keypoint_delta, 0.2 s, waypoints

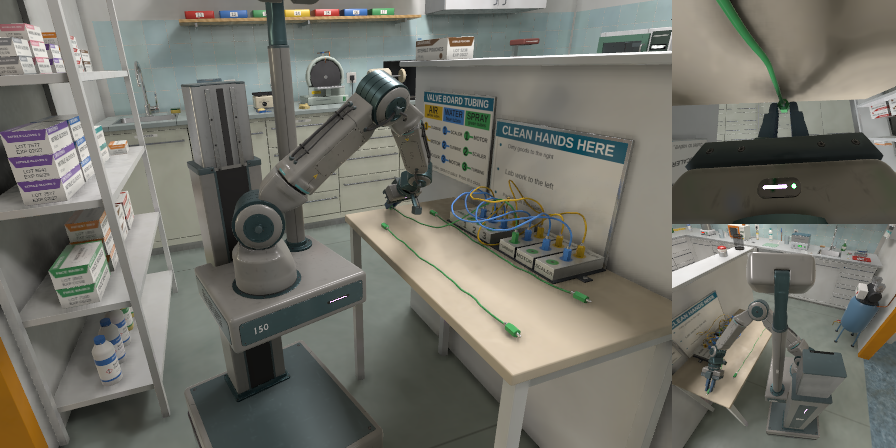R 166 461 1303, -29 66 69, -92 2 -40, 16. Base. Camera 1193, -2 37 93, 100 5 0

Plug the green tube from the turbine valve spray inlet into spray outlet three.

R506467499482523469513523478 B500500500
